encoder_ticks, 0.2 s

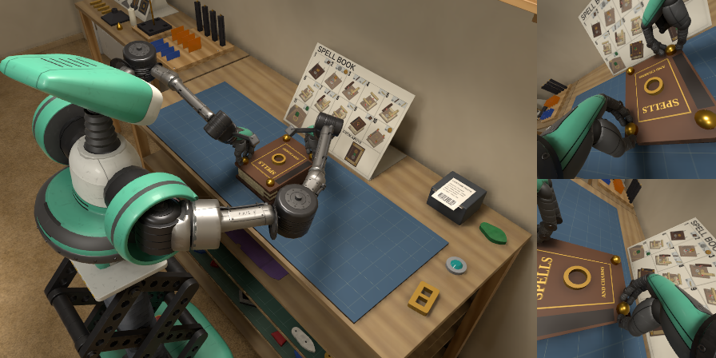R joints 86 29 -79 67 93 -57 -25, 631 -72 93, 1 -1 -100, 53 84 -1, 24, tips 13 28 124, 24 67 125, 6 66 124, -10 41 56, -22 41 52. L joints 103 30 -103 117 56 -93 112, 454 49 94, -1 1 -100, -92 -39 0, 23, tips 15 -28 124, 24 -66 125, 6 -65 124, -10 -42 56, -22 -42 52. Torso joints 259. Base. Camera -193 -859 1081, 46 56 -70, 77 -63 0
3023,2382,1147,2812,3109,1394,1764,24,13,28,124,24,67,125,6,66,124,-10,41,56,-22,41,52,3216,2386,878,3385,2689,987,3323,23,15,-28,124,24,-66,125,6,-65,124,-10,-42,56,-22,-42,52,259,0,0,2048

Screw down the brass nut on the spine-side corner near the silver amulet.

3018,2283,1207,2607,3240,1242,1374,23,14,28,124,24,65,125,6,66,125,-10,40,61,-22,40,56,3227,2290,869,3282,2806,873,3541,22,15,-29,124,24,-64,125,6,-64,125,-10,-41,61,-22,-40,56,259,0,0,2048
